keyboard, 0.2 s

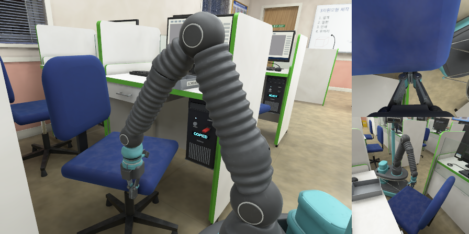R -138 522 643, -1 100 0, 95 1 -31, 0. Camera 954, 1 32 95, 100 -4 0

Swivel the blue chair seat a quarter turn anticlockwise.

> d37 w12 e3
